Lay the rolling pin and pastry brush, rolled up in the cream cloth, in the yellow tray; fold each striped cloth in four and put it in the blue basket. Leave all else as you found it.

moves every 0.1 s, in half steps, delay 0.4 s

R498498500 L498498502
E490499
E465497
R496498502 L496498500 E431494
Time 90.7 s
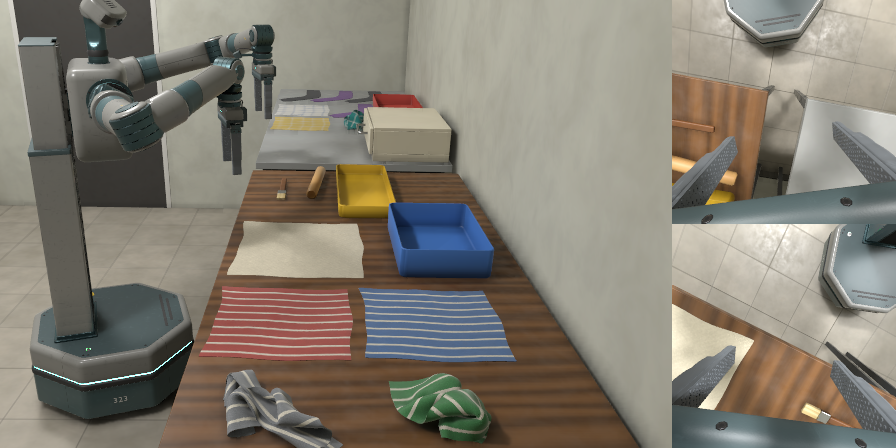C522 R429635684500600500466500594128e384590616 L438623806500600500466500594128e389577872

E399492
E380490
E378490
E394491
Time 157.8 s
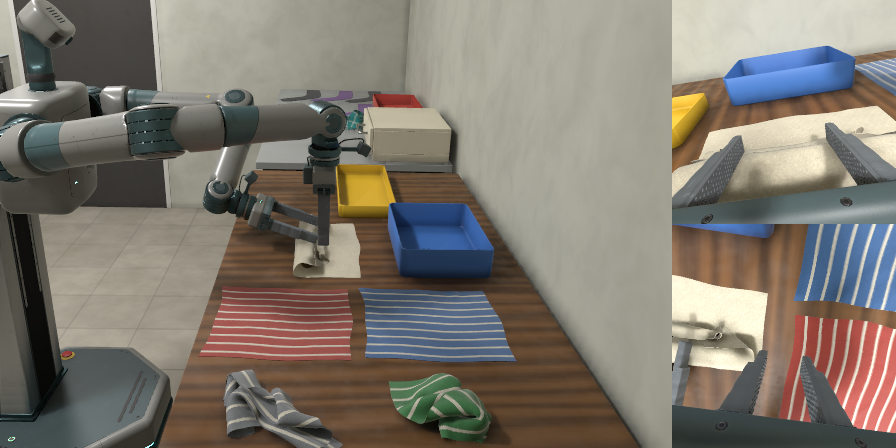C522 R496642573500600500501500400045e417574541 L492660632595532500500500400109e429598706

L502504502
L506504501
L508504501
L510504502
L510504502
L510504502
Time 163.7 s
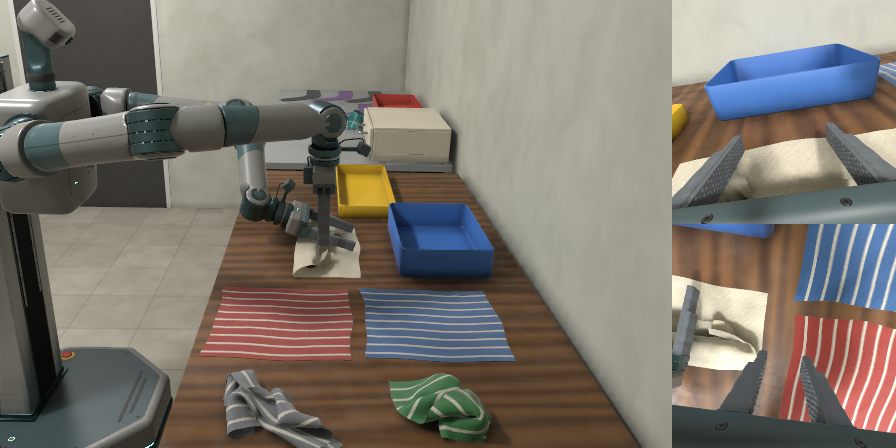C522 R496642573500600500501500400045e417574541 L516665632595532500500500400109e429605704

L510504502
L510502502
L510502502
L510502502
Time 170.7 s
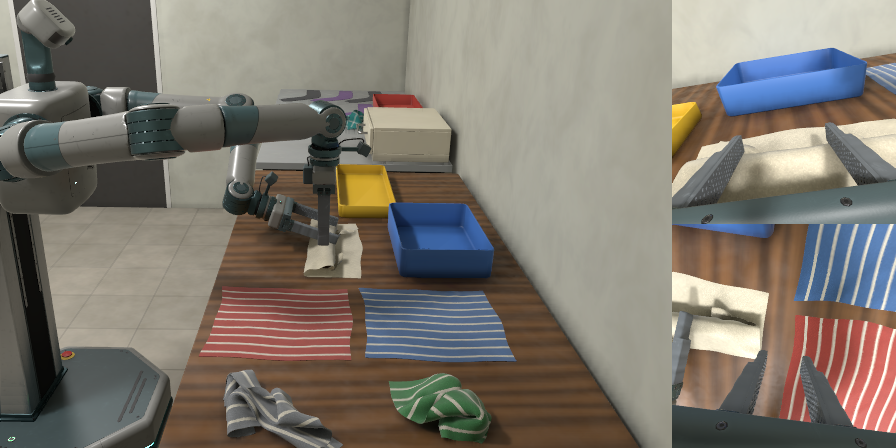C522 R496642573500600500501500400045e417574541 L505661632595532500500500400109e429601707

L510502502
L510502502
L510502502
L510502502
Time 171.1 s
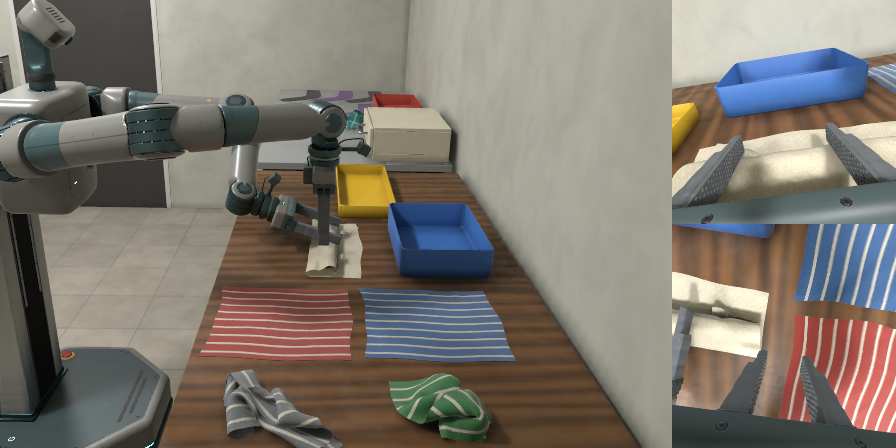C522 R496642573500600500501500400045e417574541 L507661632595532500500500400109e429602707

L510504502
L510504502
L510502502
L510502502
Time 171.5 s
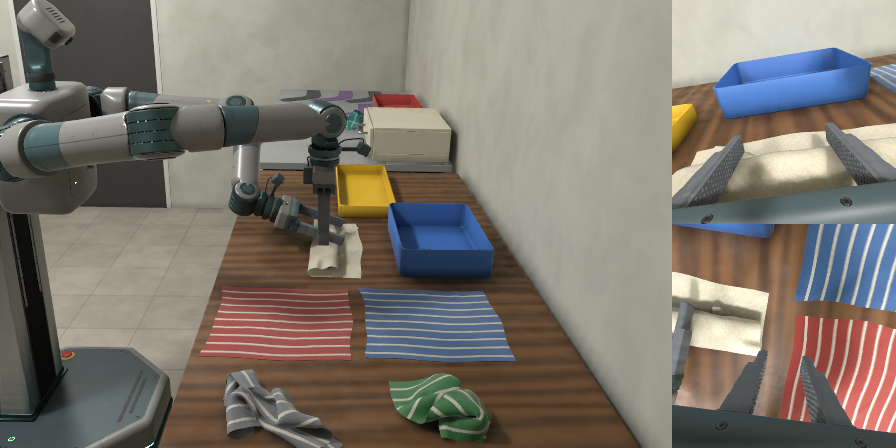C522 R496642573500600500501500400045e417574541 L509661632595532500500500400109e429602707

L510502502
L510502502
L508502501
L510502502
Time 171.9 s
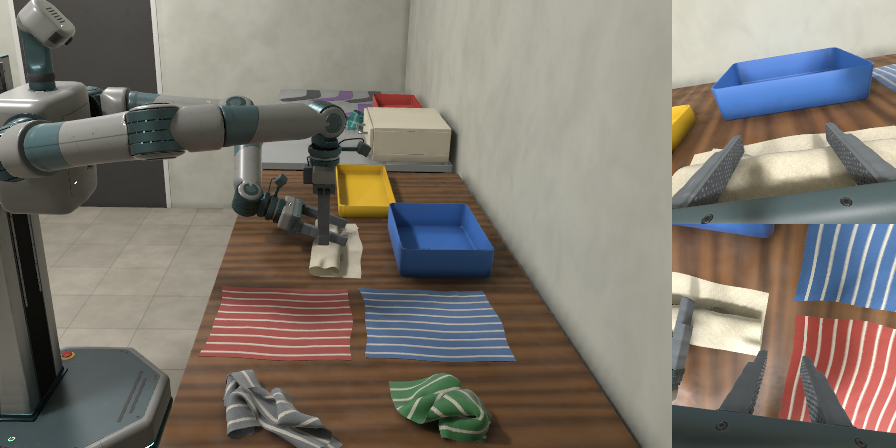C522 R496642573500600500501500400045e417574541 L511662632595532500500500400109e429603707

L510502502
L510500502
L510500502
L510500502
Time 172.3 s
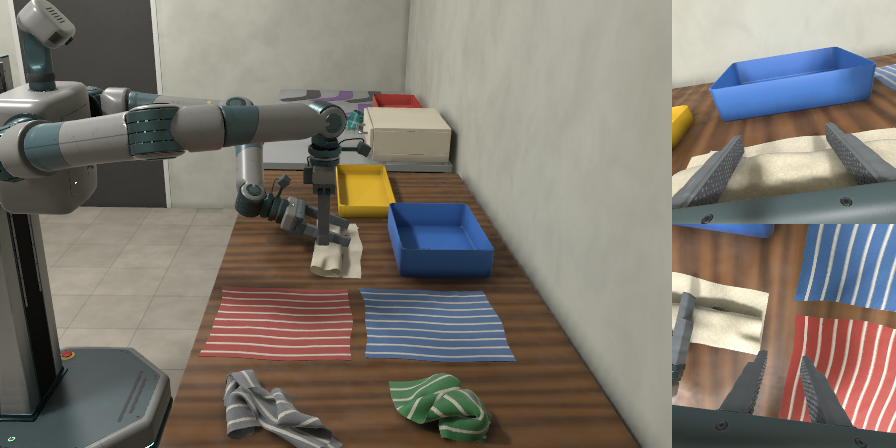C522 R496642573500600500501500400045e417574541 L513662632595532500500500400109e429604706

L510500502
L510500502
L510500502
L510500502
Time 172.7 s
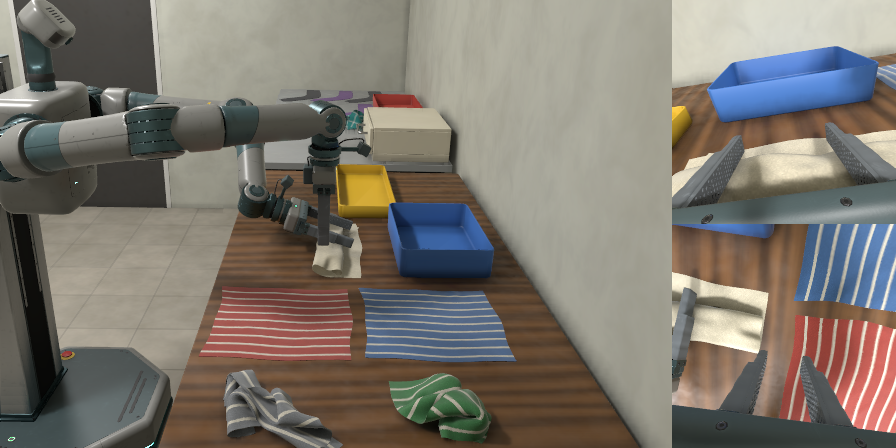C522 R496642573500600500501500400045e417574541 L515663632595532500500500400109e429604706

hold
hold
hold
hold
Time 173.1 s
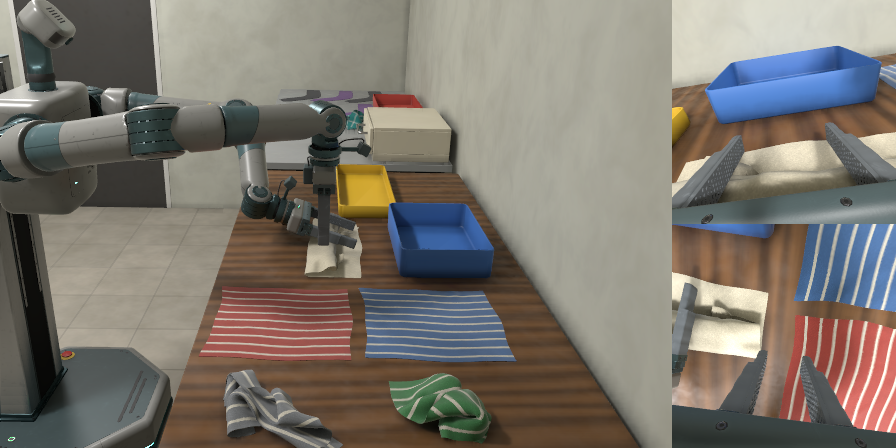C522 R496642573500600500501500400045e417574541 L517664632595532500500500400109e429605705

Le499492492
Le500486486
hold
L493496503
L485490504
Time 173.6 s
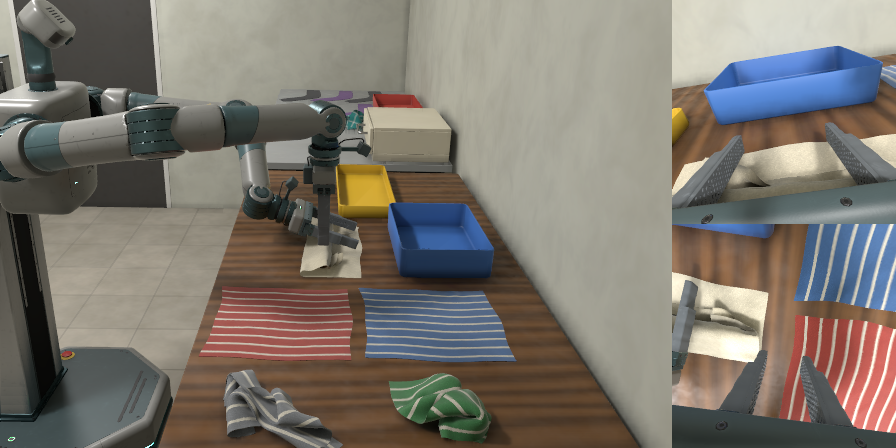C522 R496642573500600500501500400045e417574541 L517664632595532500500500400109e429605705

L473480504
L459474501
L451472502e501478506
L445474501
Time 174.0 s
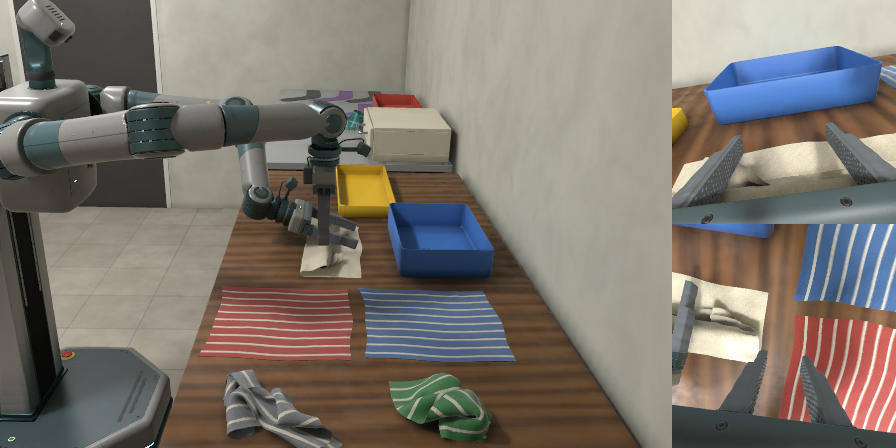C522 R496642573500600500501500400045e417573540 L517663632595532500500500400109e429602704

L443476500
L441480500
L447490501
L461504501
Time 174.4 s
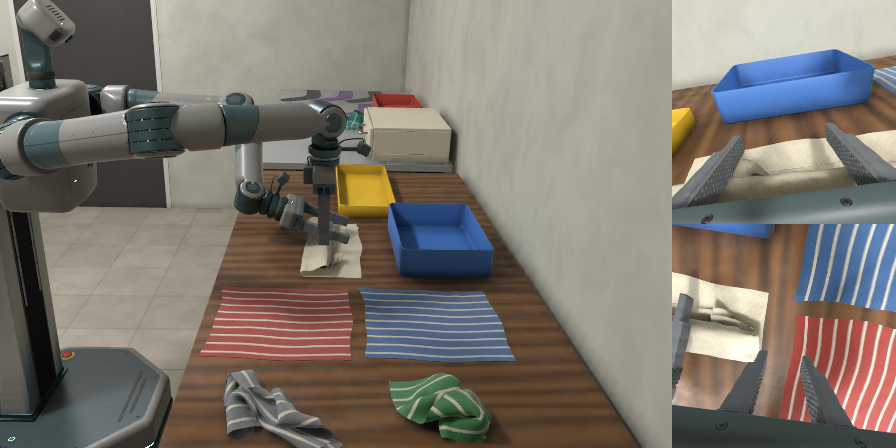C522 R496642573500600500501500400045e417573540 L510659632595532500500500400109e429599706

L475512502
hold
hold
hold
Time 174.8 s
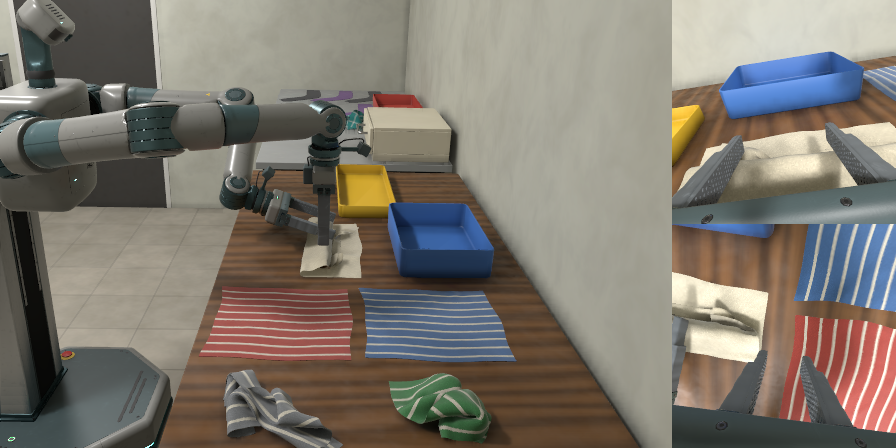C522 R496642573500600500501500400045e417573540 L501658632595532500500500400109e429597708

hold
L498500502
L498504502
L498508502
hold
L498506502
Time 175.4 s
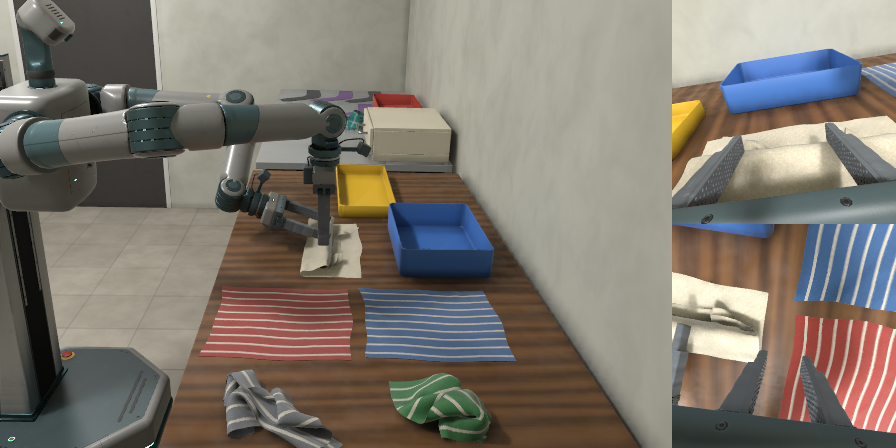C522 R496642573500600500501500400045e417573540 L500659632595532500500500400109e429598707

L498508502
L498510502
hold
hold
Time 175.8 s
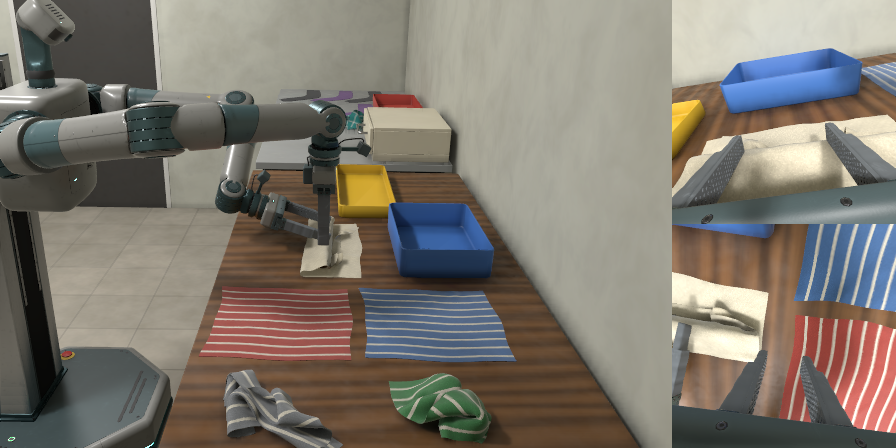C522 R496642573500600500501500400045e417573540 L500660632595532500500500400109e429599707

L498512502
hold
L502512502
L504512503
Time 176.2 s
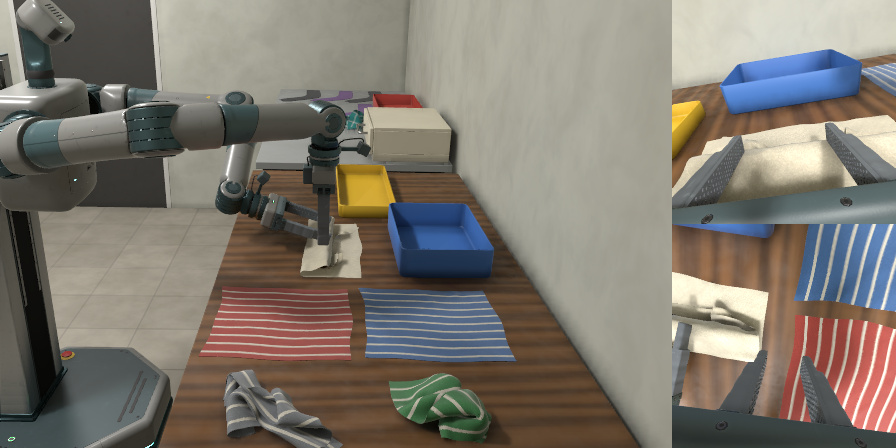C522 R496642573500600500501500400045e417573541 L500660632595531500500500400109e429600707

L508514503
L510512502
L510512502
L508512503
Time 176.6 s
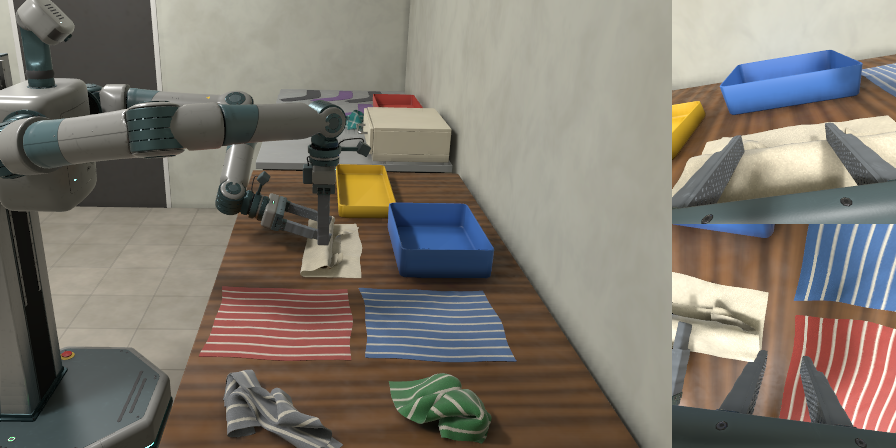C522 R496642573500600500501500400045e417573541 L500660632595530500500500400109e429600707

L508512503
L508512503
L510512502
L510512502
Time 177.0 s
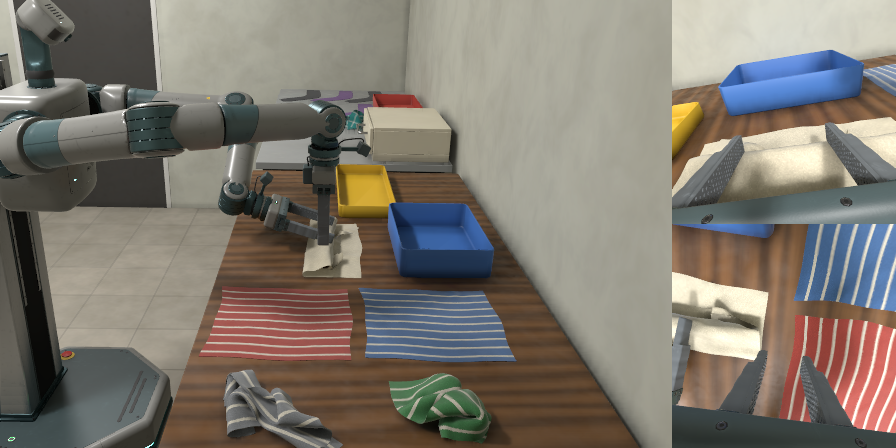C522 R496642573500600500501500400045e417573541 L502660632595531500500501400109e429600707

L508512503
L508512503
L508512503
L510512504
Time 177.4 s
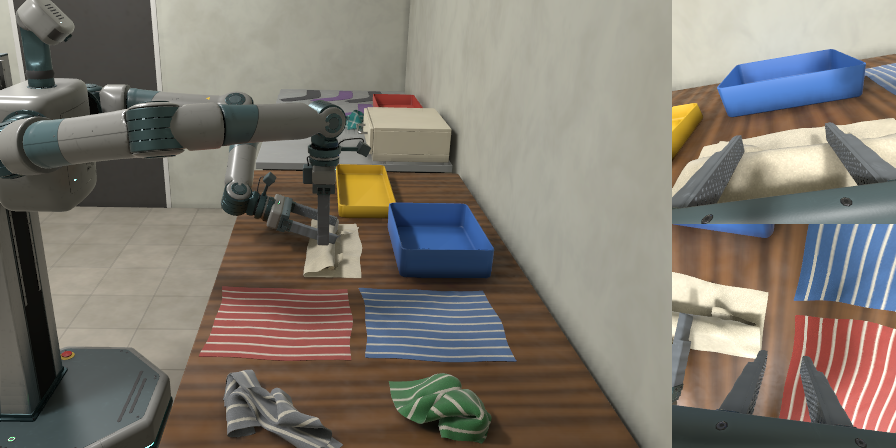C522 R496642573500600500501500400045e417573541 L504660632595531500500501400109e429601706

L510512504
L508512503
L508512503
L506512503
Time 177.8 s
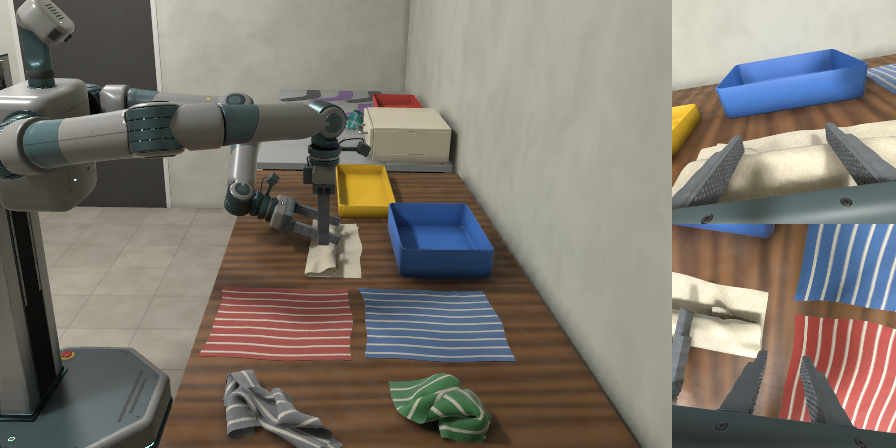C522 R496642573500600500501500400045e417573541 L506661632595531500500501400109e429601706

L504512503
hold
hold
hold
